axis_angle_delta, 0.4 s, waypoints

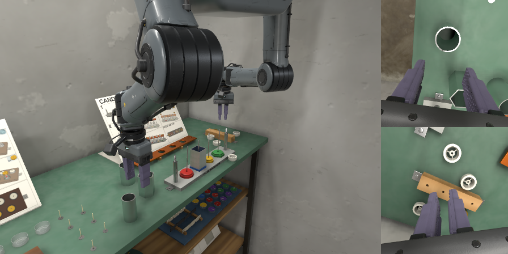R 321 -357 132, 0 0 -100, 71 71 0, 16. L 126 232 118, 0 -1 -100, 99 17 -1, 57. Base. Camera -460 534 521, 71 -61 -35, -66 -75 0

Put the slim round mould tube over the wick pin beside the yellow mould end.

right position: 0.0 0.0 0.0; rotation: -0.95 -0.30 -0.07 0.1
left position: -0.9 4.0 -1.7; rotation: 0.77 -0.42 0.47 0.5
base: 0.0 0.0 0.0
